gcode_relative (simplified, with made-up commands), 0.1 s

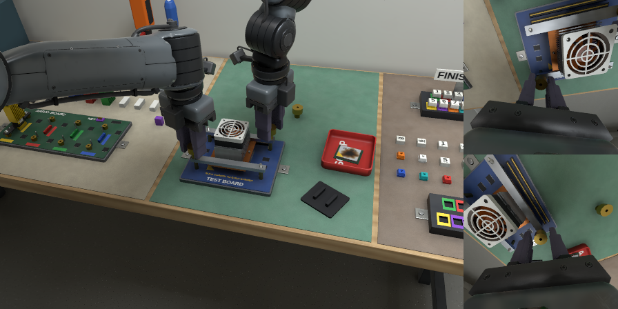R 321 -66 69, 0 0 -100, 94 -35 0, 35. L 232 70 69, 0 0 -100, -36 -93 0, 24. Base. Camera -335 -205 608, 70 24 -67, 28 -96 -6

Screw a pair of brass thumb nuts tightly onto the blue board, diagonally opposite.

T1 G91 G1 X0.0 Y0.0 Z0.0 A0.0 B0.0 C0.0 S0.4
T2 G91 G1 X0.0 Y0.0 Z0.0 A0.0 B0.0 C0.0 S0.0
